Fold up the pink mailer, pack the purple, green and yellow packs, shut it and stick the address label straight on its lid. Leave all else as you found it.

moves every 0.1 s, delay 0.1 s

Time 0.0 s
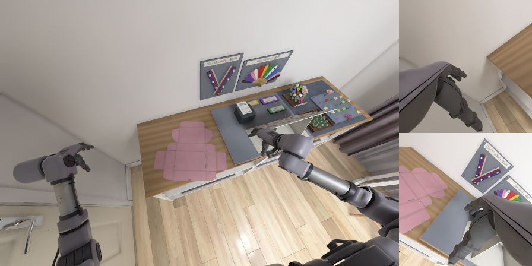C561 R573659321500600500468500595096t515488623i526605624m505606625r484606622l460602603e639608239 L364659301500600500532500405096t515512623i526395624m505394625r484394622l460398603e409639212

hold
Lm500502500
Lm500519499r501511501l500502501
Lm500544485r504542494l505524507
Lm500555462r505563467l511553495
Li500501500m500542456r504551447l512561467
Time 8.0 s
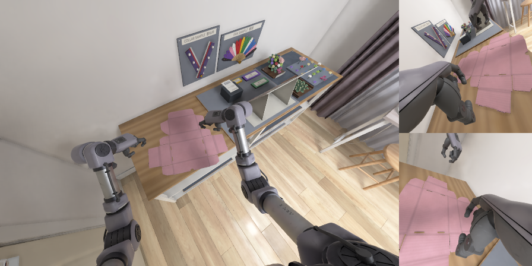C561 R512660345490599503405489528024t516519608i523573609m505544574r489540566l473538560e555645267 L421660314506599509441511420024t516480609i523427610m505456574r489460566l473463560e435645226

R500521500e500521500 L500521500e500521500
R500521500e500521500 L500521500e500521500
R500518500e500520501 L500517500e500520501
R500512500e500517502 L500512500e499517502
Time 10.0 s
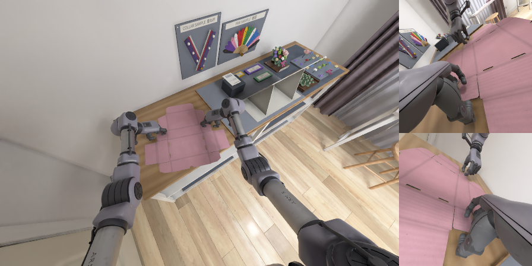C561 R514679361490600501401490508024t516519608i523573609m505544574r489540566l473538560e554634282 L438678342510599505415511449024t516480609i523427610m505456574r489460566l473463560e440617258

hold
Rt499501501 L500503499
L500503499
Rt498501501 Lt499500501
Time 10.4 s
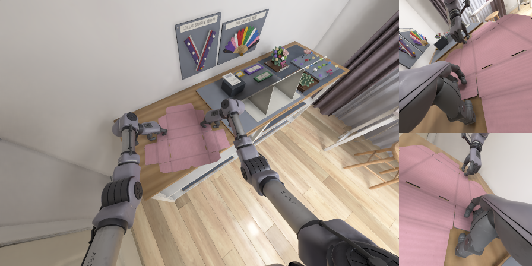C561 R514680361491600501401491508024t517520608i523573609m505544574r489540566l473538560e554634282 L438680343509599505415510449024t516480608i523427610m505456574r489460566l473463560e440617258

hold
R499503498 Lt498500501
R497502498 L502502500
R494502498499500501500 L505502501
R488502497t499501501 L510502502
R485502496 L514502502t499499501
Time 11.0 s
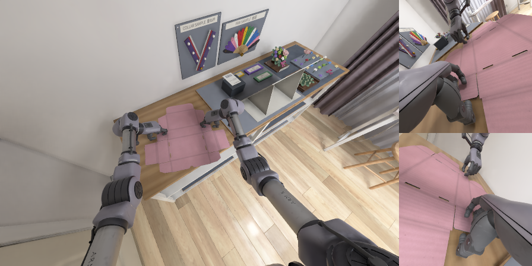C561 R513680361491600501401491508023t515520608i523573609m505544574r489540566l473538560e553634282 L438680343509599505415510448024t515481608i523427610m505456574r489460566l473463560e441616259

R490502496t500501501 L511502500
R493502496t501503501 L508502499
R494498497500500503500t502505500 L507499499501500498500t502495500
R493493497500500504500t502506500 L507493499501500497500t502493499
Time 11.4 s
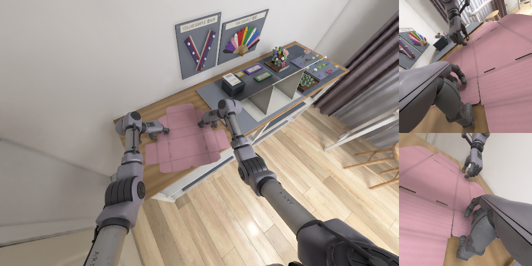C561 R510680360491600501401491508027t513516609i523573609m505544574r489540566l473538560e551634281 L441680344508600505415510448028t513485610i523427610m505456574r489460566l473463560e442617259

R492486497500500505500t503508499 L508486500502500495500t503492498
R489480497500500507500t504510498 L510480503503500494500t504490497
R485479496500500507500t505513496 L515480503503500494500t505488497
R484481495500500506500t505515495 L518482502503500494500t505486496
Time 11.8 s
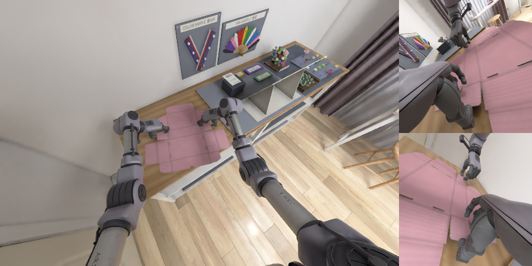C561 R509674360485599502401485508031t512512611i523573609m505544574r489540566l473538560e552634281 L442674344513599508415515449030t512487611i523427610m505456574r489460566l473463560e443620257

R489485496500500505500t506516495 L512486501t505485496
R499491498499500503500t505516496 L501492498t505485497
R510501501t503512498 L490502495499499499500t503489498
R516508503500500499500t500502500 L483509495499499501500t500499500
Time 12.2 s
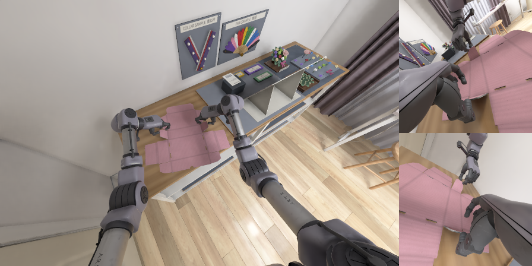C561 R506667359480598502402480508019t517524606i523573609m505544574r489540566l473538560e553635281 L445667345517598511416520450019t517475607i523427610m505456574r489460566l473463560e444622256

R516516503500500497500t498494502 L483516496498500502500t498506502
R514522503499500496500t497491502 L486522497498500503500t497508502
R508524502499500496500t498493502 L493524498498500503500t498506502
R500522500500500497500 L500522500499500503500
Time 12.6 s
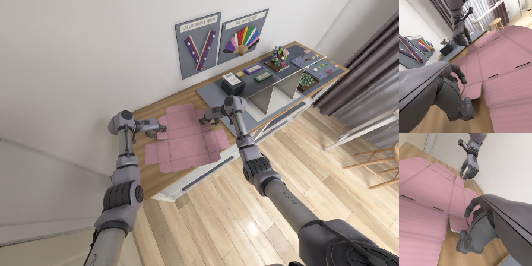C561 R513674360484599501402484508020t517523607i523573609m505544574r489540566l473538560e556634282 L439673343514599508416517449020t516477608i523427610m505456574r489460566l473463560e440620256

R485514497500500497500 L513513504499500503500
R475504494500500496500 L525504506498500504500t500501500
R478491495 L522492505
R486482497 L514483503
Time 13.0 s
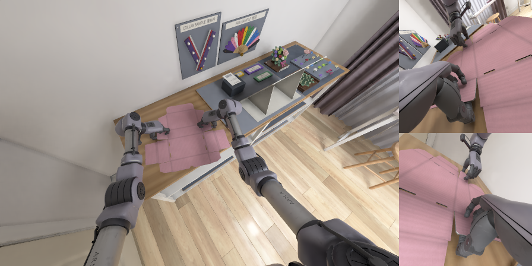C561 R508680359489599501401489508023t516520608i523573609m505544574r489540566l473538560e550634281 L444680344510599506415511449023t515480609i523427610m505456574r489460566l473463560e443618258

R488480497500500502500 L512480503501500498500
R484481497501500506500 L516481504503500495500
R482485496501500509500 L519485504505500492500
R479489495500500510500 L517489503505499491500
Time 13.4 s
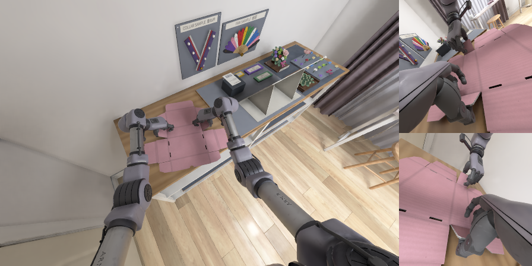C561 R501672358486599502401485508024t515520609i523573609m505544574r489540566l473538560e547634280 L450672346512599508415514449024t515481609i523427610m505456574r489460566l473463560e448621257

R475494498500498507500 L501494500503497494500
R471497501500496503500 L482497497501496498500t500498499
R467498501500495501500 L473499495500495499500t501497499
R467499501500495500500t501503498m500499500 L472499495500495499500t501496498
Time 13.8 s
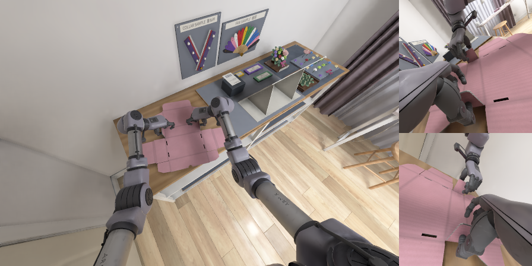C561 R493669357476597501403476506026t514518610i523573609m505544574r489540566l473538560e543633280 L452669346520597513418524448026t515483609i523427610m505456575r489460566l473463560e446624254

R468500501500495500500t502504498 L473500494500495500500
R469500502500495500500 L474500495501495500500t502495498
R481500501t502505497 L484501497t502494499m500501500
R492500499500499502500 L496501499500499499500
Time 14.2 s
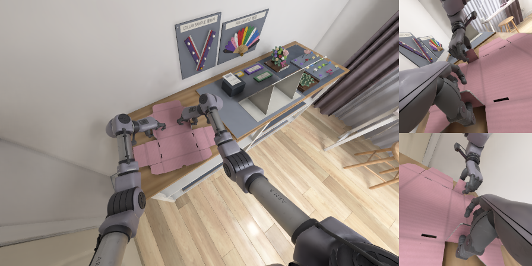C561 R478669357476597499403476497026t514517609i523573609m505544574r489540566l473538560e534625285 L439668344519597515423524441027t515483609i523427610m505456574r489460566l473463560e440627251

R496502498500501508500t502506497 L510501504503500495500t501493499
R493503497500502515500t502507497m500499501 L518501508506501492500t501492498
R486508495499502518500t503509497 L521503509508501489500t502489497
R483514494499501518500t504510496m500498499 L522505509508500488500t503488496
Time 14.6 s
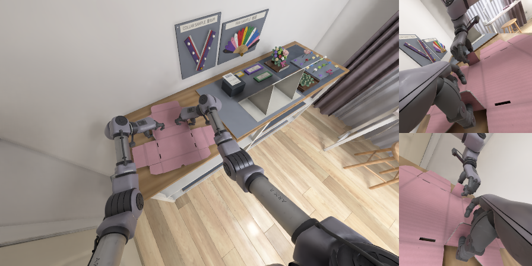C561 R475669357467594500406467498028t514515609i523573609m505545575r489540566l473538560e536626284 L440669345524595519424530443030t514486610i523427610m505456575r489460566l473463560e439627250

R488522495500501511500t502504499m500500499 L514511505507500490500t502494498
R492524497500501505500t501501500 L512515503507500491500t501498499
R495516498500500502500t500500501 L510523501t501497500
R497517493t498500501 L509530499500499497500t502495501m500501501
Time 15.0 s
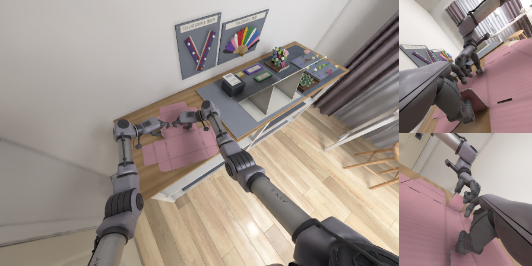C561 R469674356451587500413451499019t519523606i523573609m505543574r489540566l473538560e537626285 L448670348538588530429548448023t515479606i523427610m505455573r489460566l473463560e439627250

Rt497499502 L509531496t502497502m500504499
Rt497498502 Lt502497503m500508500
Rt496496502 Lt500501503
R499513492499499503500t496495502 L500503495499500499500t500506505i500500499m500501500
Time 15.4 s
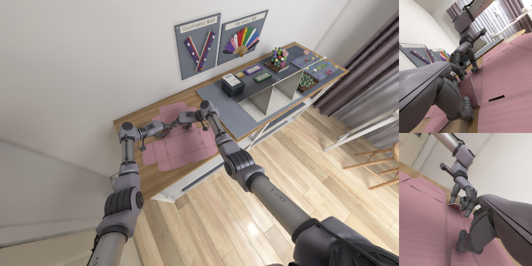C561 R469674357453588501412453499018t518525607i523573609m505543574r489540566l473538560e536626285 L450676349539587530430549448018t516473604i524423611m505456574r489460566l473463560e439625251

R506498494499499498500t496496502 L494488494497500503500t500507504i500503499m500499500
R513480497499499493500t496495502 L487472492493500508500t500507503
R522466504500499489500t498495501 L479464491491500512500t500501500i500501499
R530465508501499485500t500498500 L473466489490501514500t500501500i500502499
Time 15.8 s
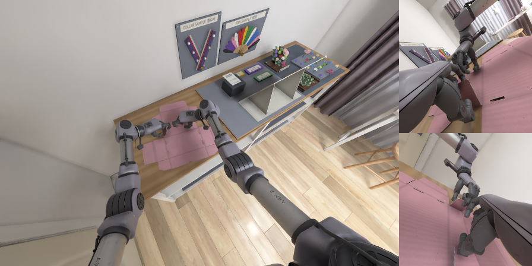C561 R470673355458591499409458499022t514521609i523573609m505543574r489540566l473538560e536627283 L448673348536589527428545446022t516478608i523425610m505457574r489460566l473463560e440627250

R536480496500498486500t502500499 L473480475491502512500i500501500
R540494482500497488500 L477493461493503510500
R543503472500496491500 L482503451494503508500
R541507469500496493500 L487507451496504506500
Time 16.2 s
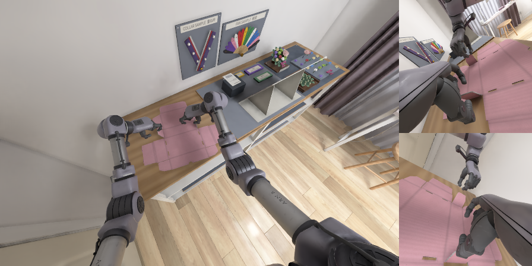C561 R487662354478598500402478496024t515519608i523573609m505543574r489540566l473538560e539631281 L436662336518597513421522444023t516480608i523427610m505457574r489460566l473463560e439631247

R535510466499497494500t500501500 L493511453497504504500
R531514461499497495500 L497515451497503503500
R526517458500497497500 L503517451497503502500
R523519457500498498500 L508519452498503502500
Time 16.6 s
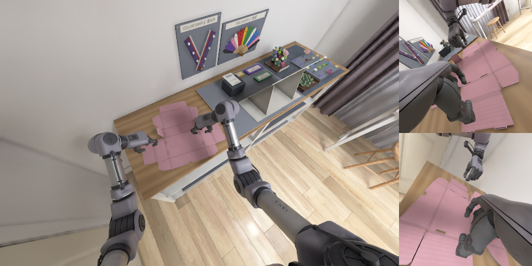C561 R502666339487599499401487491023t515520608i523573609m505543574r489540566l473538560e548643270 L433666316511599508417514446023t516480608i523427610m505457574r489460566l473463560e439643232

R519523459499498498500 L510523456498502502500
R515525465499498498500 L509525463
R509517479 L506517478499501500500
R503506492 L502506492
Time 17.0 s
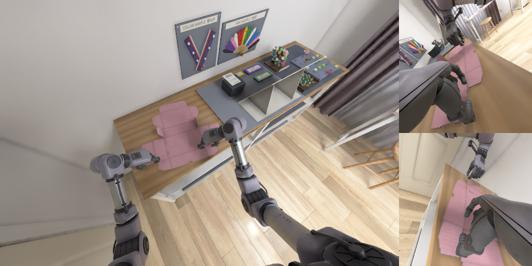C561 R511675322489599499401489488023t515520608i523573609m505543574r489540566l473538560e556652254 L436675297509599506415511448023t516480608i523427610m505457574r489460566l473463560e443652215

hold
hold
R493494517500501501500 L502494520500499500500
R485487534500502501500 L504487540501497499500
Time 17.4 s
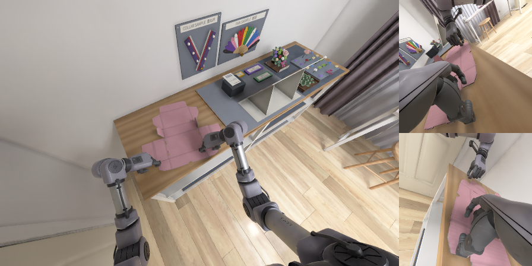C561 R512677320490599499401490488023t515520608i523573609m505543574r489540566l473538560e556653252 L437677295509599506415511449023t516480608i523427610m505457574r489460566l473463560e443652213

R482481544500503502500 L504481553502497498500
R482483540500503502500 L504483549501497499500
R483485537500503502500 L505484546501497499500
R483484539 L505483547501497499500
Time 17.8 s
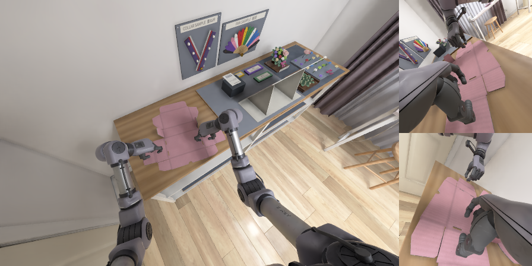C561 R505671334487599498401487491023t515520608i523573609m505543574r489540566l473538560e550645266 L438671312511599507417513446023t516480608i523427610m505457574r489460566l473463560e445645230

R483484541501502502500 L504483548502497499500
R483484539501503502500 L504484547502497499500
R483487539500503502500 L504490546501497499500
R484493538501503502500 L504499543502497499500
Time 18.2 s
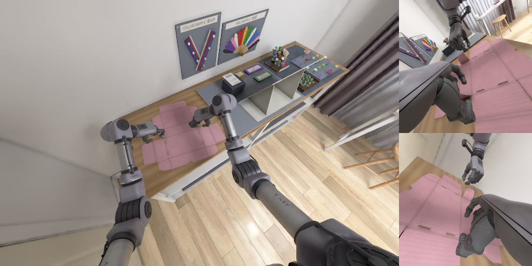C561 R498665351485599499401485495023t515520608i523573609m505543574r489540566l473538560e544633281 L440664332513599509419515443023t516480608i523427610m505457574r489460566l473463560e445632247

R489512527 L503519529502498499500
R495530512 L501536511
R499526501500501500500 L500530499
R500511499
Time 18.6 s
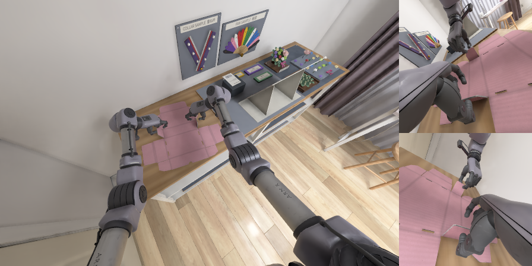C561 R492668365483599499401483498023t515520608i523573609m505543574r489540566l473538560e540620290 L442670347514598510421517441023t516480608i523427610m505457574r489460566l473463560e443621256

L499501501
hold
Rm500500502
hold
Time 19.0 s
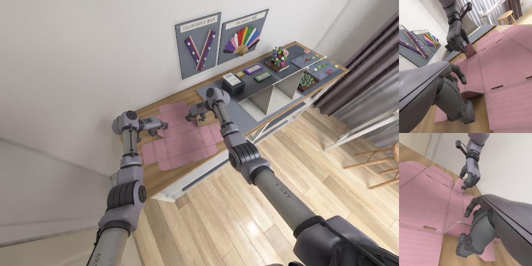C561 R491670365483599500402483498023t515520608i523573609m505543573r489540566l473538560e540620291 L441673347514598511421518441023t516480608i523427610m505457574r489460566l473463560e443621256

hold
Rm500501503 L501500500
L503498501498500501500
R500502499 L506495502498500502500
R498501498500500501500 L510492504500500500500
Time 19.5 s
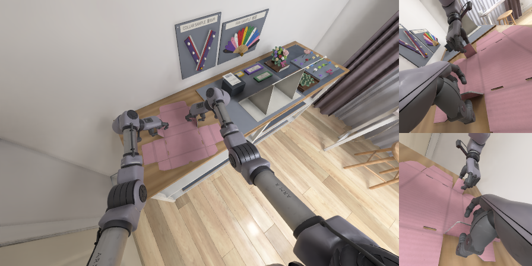C561 R491670365483599500402483498023t515520608i523573609m505544574r489540566l473538560e540620290 L442672348513599509421516440023t516480608i523427610m505457574r489460566l473463560e443620257

R496500497500500502500 L513492504503500497500
R493499496499500504500 L513493503504500495500
R489498495499500507500 L512496503504500494500
R485498494500500512500m500500499 L515499505507500490500
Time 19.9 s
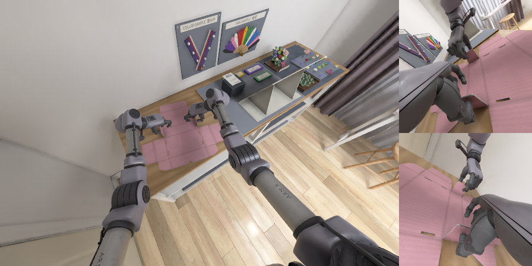C561 R489669364478598500402478498023t515520608i523573609m505544576r489540566l473538560e540621290 L448669349517598513422522441023t516480608i523427610m505457574r489460566l473463560e445621256

R482501493500500517500 L518502505510500486500
R483508493500499518500 L518508504511500486500t499500500
R486514494500500516500 L516514504509500488500
R488520496500500510500 L513520505506500491500
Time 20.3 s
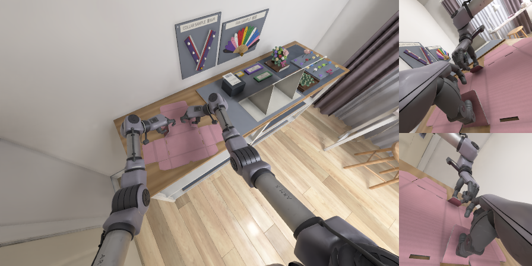C561 R481671361456590499410456498024t515520608i523573609m505544575r489540566l473538560e542624288 L456671352535590526428543446023t515480608i523427610m505457574r489460566l473463560e445624254

R491523496500500505500 L509522504503500495500
R494514498 L505515502
R497513496t499501500
hold
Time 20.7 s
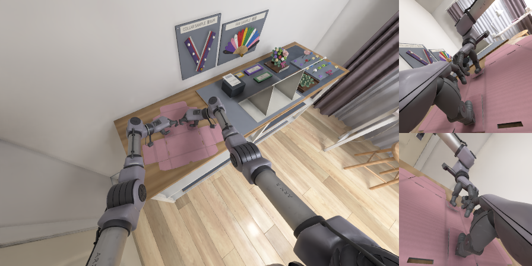C561 R478675362452588500412452498024t517519608i523573609m505544575r489540566l473538560e541620290 L458675355539587530430549447024t516481608i523427610m505457574r489460566l473463560e443620257

Rt497501500 L504511493501500498500t499499500
R499510491 L504510493t499499500
R498509490 L503508493t499498500
R495509489t496501500 L500508492
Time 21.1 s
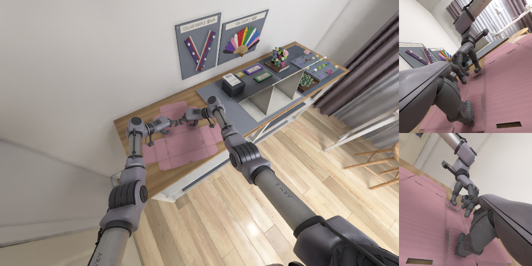C561 R478675362453588500412453499024t517519608i523573609m505544575r489540566l473538560e540620291 L458675355537588530430548446023t515480608i523427610m505457574r489460566l473463560e444621256

R491509488499499504500 L496508490
R487509485t497502500 L492508488
R483509483 L487507487t501502501
R481509483t501502501 L484507486500501498500t501506502
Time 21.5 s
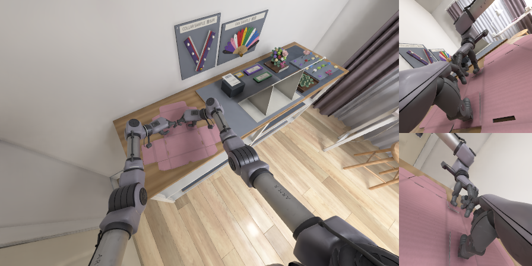C561 R475675360453588501412453499024t511519608i523573609m505544575r489540566l473538560e539623288 L456675353539587530431549447018t514475607i523427610m505457574r489460566l473463560e442623254

R482509484t504502501 L485507486t501507502
R486509485 L488507488t501508501
R488509486t506503501 L490507489t501508501
R492509488t507503501 L494507490t501509501
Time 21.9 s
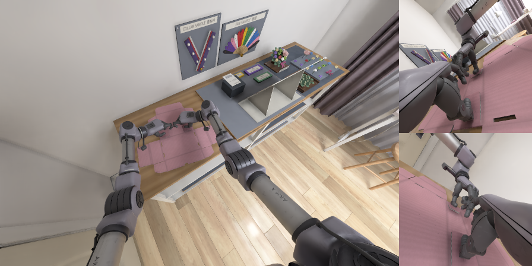C561 R469675357452588501412452498024t510519608i523573609m505544575r489540566l473538560e537625285 L450675350539587530431550448019t515476608i523427610m505457574r489460566l473463560e439625252

R496508491t508503501 L498507492t501509501
R499503492t508502501 L501502494t501509501
R502496493498500501500 L501495494499500500500
R510483499499500495500t505501500 L493483494496500505500
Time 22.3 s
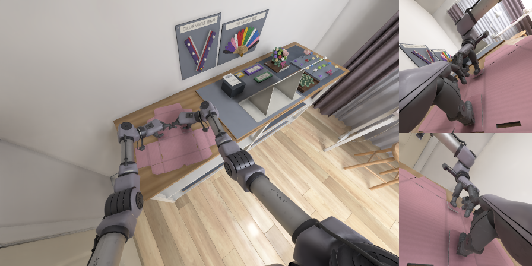C561 R468674355452587500413452498022t517522609i523573609m505544575r489540566l473538560e536626285 L450674349539587530430549448026t515483609i523427610m505457574r489460566l473463560e439626251

R519470506500501487500t502500500 L483470494492500511500t501502500
R526468509500501483500t498499500 L475467492490500513500t500498500
R531475503500500483500t496498499 L472475484490501514500t500495499
R537487491500498486500 L476488471492502511500t499495499
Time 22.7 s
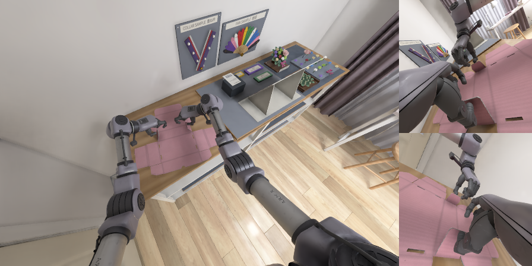C561 R475665357466594500406466499021t520522609i523573609m505544575r489540566l473538560e536627283 L443665346528594521425535444029t516486609i523427610m505457574r489460566l473463560e440627250

R539498479500497490500 L482498460494503508500
R540506471499496492500t499499500 L485506453495504506500
R538509468499496493500 L488509452496504505500t500499500
R533511466500496495500 L494511452496504504500
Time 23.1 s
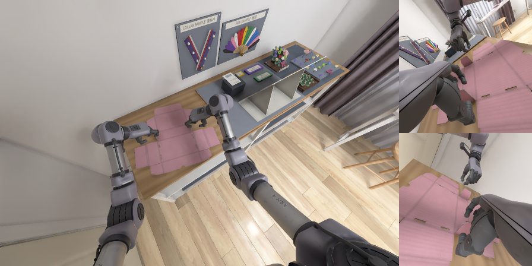C561 R494663348483599499402483494023t516520608i523573609m505544575r489540566l473538560e542634278 L433663327514598511419518445024t515481608i523427610m505457574r489460566l473463560e439634243

R528513462500497496500 L500513452497503503500
R525515458500497497500 L505515452498503502500
R521516457499497498500 L509517453498502502500
R517521461499498498500 L510521458498502501500
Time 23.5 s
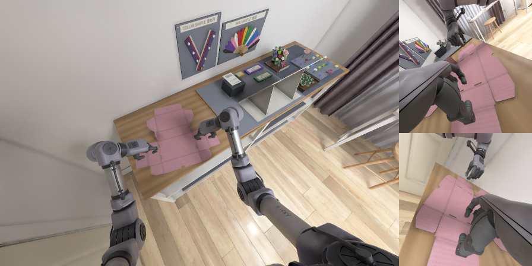C561 R507668332488599500401488490024t516520608i523573609m505544575r489540566l473538560e551646265 L434668307510599507416512448023t515480608i523427610m505457574r489460566l473463560e439646227

R514524467 L509524464499502501500
R508517480 L505517479
R503506493 L502506493
hold
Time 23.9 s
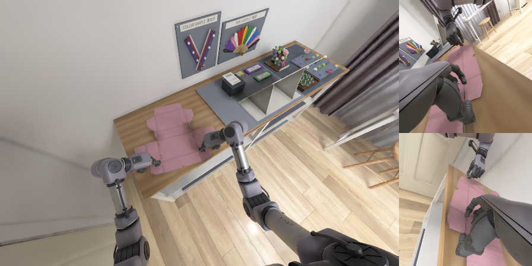C561 R512676320490599499401489489024t516520608i523573609m505544575r489540566l473538560e556652252 L437676294509599506415511449023t515480608i523427610m505457574r489460566l473463560e443652213

hold
R500507495 L501507497499501500500
R500512493500501500500 L502512497
R499512494 L502512498
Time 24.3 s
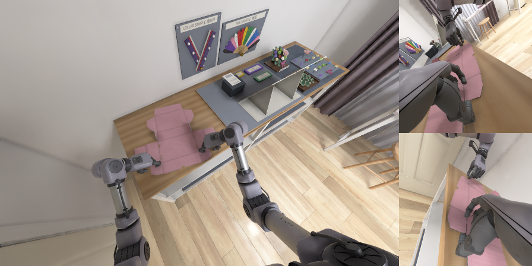C561 R512678319490599499401489489024t516520608i523573609m505544575r489540566l473538560e557653251 L437677294509599505414510450023t515480608i523427610m505457574r489460566l473463560e443653213

R497508497 L503509500
R490505497 L510505504
R484502496 L516502506
R488501496 L513502504
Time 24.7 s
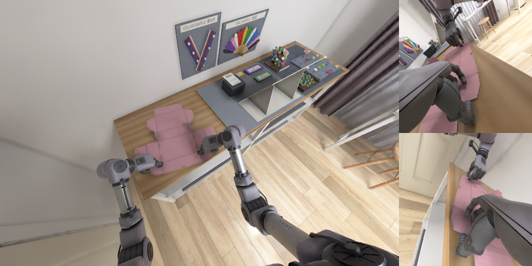C561 R510680318489599499401489489024t516520608i523573609m505544575r489540566l473538560e554654248 L439680295509599505414510450024t515481608i523427610m505457574r489460566l473463560e446653213

Rt500502500 L508501501
R495498497t500505499 L506498501501501497500t501494500
R494493497499500503500 L506493501502500496500t501493499
R492485497499500506500t502508498 L508486502503500495500t502491498
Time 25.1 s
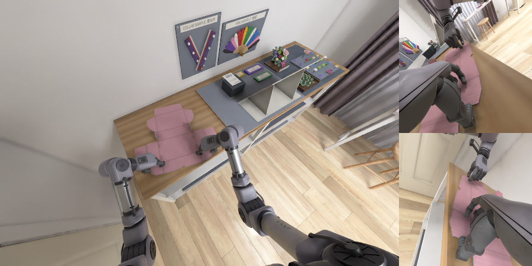C561 R507679317490600499401490489029t514514610i523573609m505544575r489540566l473538560e551653247 L441679295509599505414511451029t514486610i523427610m505457574r489460566l473463560e449653214

R491479497499500507500t503510497 L511480503503500494500t503489497
R487479496499500507500t503512496 L514478505503500494500t504487496
R485482495499500506500t504514495 L516481505503500494500t504485495
R490485497499500505500t504515495 L511485503t504483495
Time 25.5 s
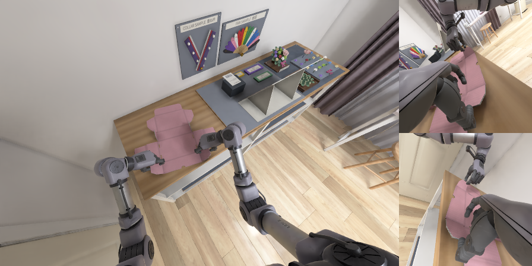C561 R505671316483598498402482489029t514514609i523573609m505544575r489540566l473538560e553653249 L444670296515598509415518451030t514487610i523427610m505457574r489460566l473463560e447653214

R501491499t503513497 L501491499t503485496
R512499503500500500500 L491500496500499499500t502490498
R517507505500500498500t500500501 L483508495499499501500t499502502
R516517505500500497500t499494503 L483517495498500502500t498508503
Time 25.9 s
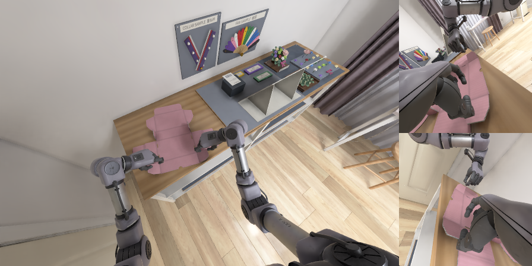C561 R505667316480598498403480489016t517528605i523573609m505544575r489540566l473538560e555653250 L444667296517598510415520451015t518472605i523427610m505457574r489460566l473463560e445652214

R513523504500500497500t498492503 L487522496498500503500
R507524503500500497500 L493524497499500503500t499505501
R501522500501500497500 L500522500499500503500
R486514496501500496500 L513514504499500504500
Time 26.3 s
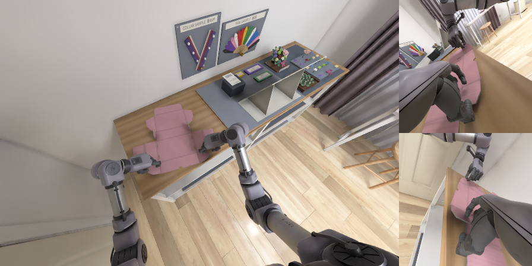C561 R511677318485599498402485489023t516521608i523573609m505544575r489540566l473538560e559653250 L438677294513599507414515450022t516479608i523427610m505457574r489460566l473463560e441653211

R475504492501500496500 L525504508498500504500t500501501
R478491493501500497500 L523492507t500501501
R487482495 L515483505
R488479497500500502500 L512479504501500498500
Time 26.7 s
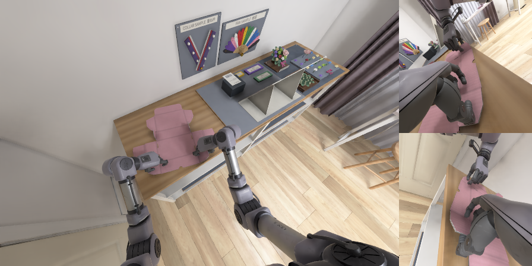C561 R504678316489599499401489489023t515520608i523573609m505544575r489540566l473538560e547653246 L445678296509599505414511450023t515480609i523427610m505457574r489460566l473463560e453653216

R484481496499500506500 L515481505503500495500
R482485494498500509500 L518485506505500492500
R481489493498500511500 L520489506506500490500
R480494493499500515500 L520494506507500487500
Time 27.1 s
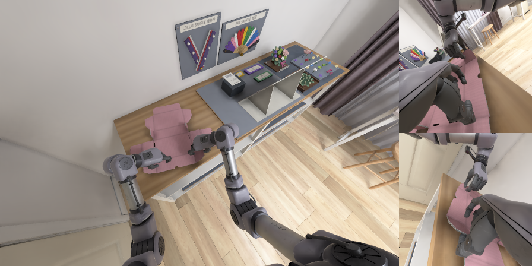C561 R496670313480598497403480489023t515520608i523573609m505544575r489540566l473538560e543652246 L453670299517598511415520451024t515481609i523427610m505457574r489460566l473463560e456652217

R480500493498500518500 L520500505508500484500
R483508493498500518500 L518508504509500484500
R485514495499500516500 L516514504508500486500
R488521496499501511500 L513521504505500491500
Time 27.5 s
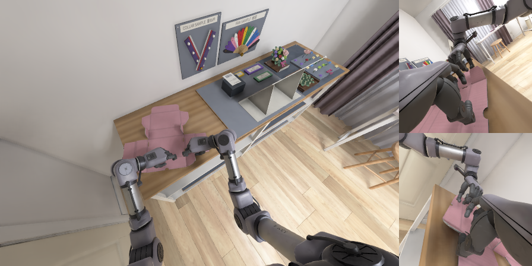C561 R488670311460591495409459490023t515520608i523573609m505544575r489540566l473538560e547654243 L461670302536591520421541454024t515481609i523427610m505457574r489460566l473463560e455654212

R491523497499501505500 L509523503503500496500
R495516498 L505515502
hold
L503510499500500498500t498499500
